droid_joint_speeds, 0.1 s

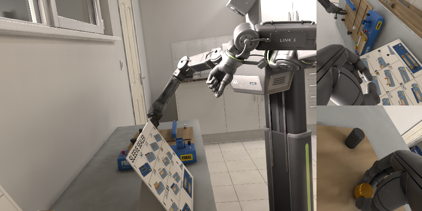R joints 46 88 -97 79 45 -44 117, 296 -687 27, 0 0 -100, 3 -100 0, 19, tips 12 21 104, 20 53 105, 5 53 105, -8 34 52, -18 33 48. L joints 123 76 -111 113 122 -64 -92, 471 268 368, 57 -2 -82, 34 92 21, 0, tips 15 -31 91, 16 -48 92, 6 -37 62, -8 -34 56, -18 -33 50. Torso joints 793. Base. Camera 1009 1031 535, -40 -90 -18, -90 42 -13

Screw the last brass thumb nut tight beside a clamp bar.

[0.17, 0.41, 0.25, 0.45, 0.15, -0.33, -0.35, 0.95, 0.003, 0.012, -0.005, -0.003, -0.013, -0.001, 0.000, -0.011, -0.002, 0.000, 0.000, 0.000, 0.000, 0.000, 0.000, 0.00, 0.00, 0.00, 0.00, 0.00, 0.00, 0.00, 1.00, 0.000, 0.000, 0.000, 0.000, 0.000, 0.000, 0.000, 0.000, 0.000, 0.000, 0.000, 0.000, 0.000, 0.000, 0.000, 0.000, 0.000, 0.000, 0.00]
